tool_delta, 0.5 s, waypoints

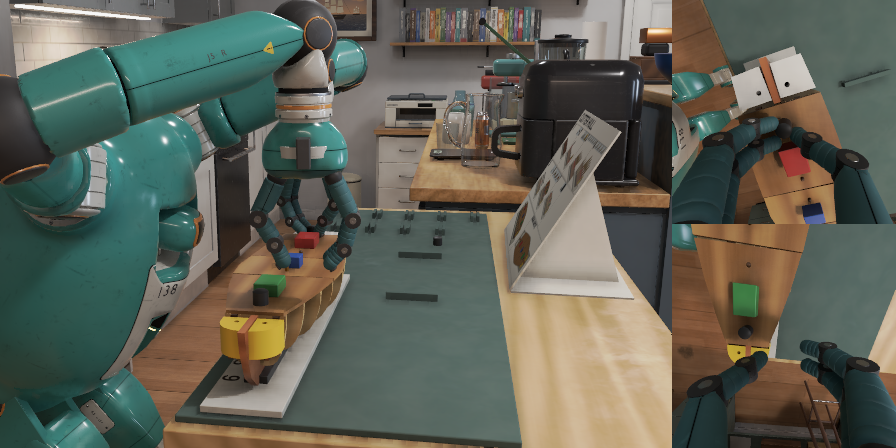R -33 217 781, 1 100 0, 100 -1 1, 35, tips 0 -27 146, 12 25 146, -12 26 146. L -39 261 1098, 0 100 0, 87 0 -49, 9, tips 0 15 145, 12 -14 146, -12 -10 145. Base. Camera 384, 0 23 97, 100 0 0

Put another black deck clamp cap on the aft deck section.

R500500500500500500501t500500500i500500500m500500500 L500500500500500500502t500501500i500498500m500498500
